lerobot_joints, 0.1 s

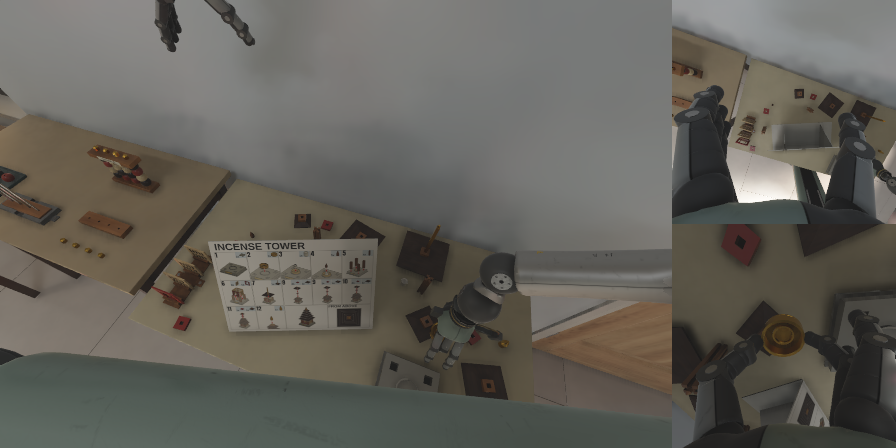R joints 73 51 -123 115 -51 -29 -17, 334 -255 85, 0 0 -100, -96 27 0, 46, tips 0 -34 145, 23 77 145, 0 30 146, -23 77 145. L joints 137 27 -135 69 -68 34 -141, 700 304 620, 34 0 -94, 0 -100 0, 126, tips 0 76 145, 23 -74 147, 0 -74 147, -23 -74 147. Torso joints 912. Base. Camera 127 6 848, 57 5 -82, 9 -100 0
{"right_j1.pos": 72.7, "right_j2.pos": 50.6, "right_j3.pos": -122.6, "right_j4.pos": 115.5, "right_j5.pos": -50.8, "right_j6.pos": -28.6, "right_j7.pos": -16.7, "right_grip.pos": 36, "right_thumb_x.pos": 0.0, "right_thumb_y.pos": -33.5, "right_thumb_z.pos": 144.9, "right_index_x.pos": 23.0, "right_index_y.pos": 77.4, "right_index_z.pos": 144.8, "right_middle_x.pos": 0.0, "right_middle_y.pos": 30.1, "right_middle_z.pos": 146.2, "right_ring_x.pos": -23.0, "right_ring_y.pos": 77.4, "right_ring_z.pos": 144.8, "left_j1.pos": 137.2, "left_j2.pos": 26.8, "left_j3.pos": -134.7, "left_j4.pos": 68.8, "left_j5.pos": -68.5, "left_j6.pos": 33.5, "left_j7.pos": -141.0, "left_grip.pos": 100, "left_thumb_x.pos": 0.0, "left_thumb_y.pos": 75.7, "left_thumb_z.pos": 144.9, "left_index_x.pos": 23.0, "left_index_y.pos": -74.0, "left_index_z.pos": 146.6, "left_middle_x.pos": 0.0, "left_middle_y.pos": -74.0, "left_middle_z.pos": 146.6, "left_ring_x.pos": -23.0, "left_ring_y.pos": -74.0, "left_ring_z.pos": 146.6, "t1.pos": 912.2, "forward.pos": 0.0, "left.pos": 0.0, "turn_left.pos": 0.0}

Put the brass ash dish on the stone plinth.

{"right_j1.pos": 69.2, "right_j2.pos": 47.1, "right_j3.pos": -123.4, "right_j4.pos": 122.1, "right_j5.pos": -52.7, "right_j6.pos": -36.4, "right_j7.pos": -7.8, "right_grip.pos": 25, "right_thumb_x.pos": 0.0, "right_thumb_y.pos": -22.0, "right_thumb_z.pos": 142.8, "right_index_x.pos": 23.0, "right_index_y.pos": 77.5, "right_index_z.pos": 144.7, "right_middle_x.pos": 0.0, "right_middle_y.pos": 14.2, "right_middle_z.pos": 142.3, "right_ring_x.pos": -23.0, "right_ring_y.pos": 77.5, "right_ring_z.pos": 144.7, "left_j1.pos": 137.2, "left_j2.pos": 26.9, "left_j3.pos": -134.6, "left_j4.pos": 69.0, "left_j5.pos": -68.4, "left_j6.pos": 33.4, "left_j7.pos": -140.9, "left_grip.pos": 100, "left_thumb_x.pos": 0.0, "left_thumb_y.pos": 75.7, "left_thumb_z.pos": 144.9, "left_index_x.pos": 23.0, "left_index_y.pos": -74.0, "left_index_z.pos": 146.6, "left_middle_x.pos": 0.0, "left_middle_y.pos": -74.0, "left_middle_z.pos": 146.6, "left_ring_x.pos": -23.0, "left_ring_y.pos": -74.0, "left_ring_z.pos": 146.6, "t1.pos": 912.9, "forward.pos": 0.1, "left.pos": 0.0, "turn_left.pos": 0.0}
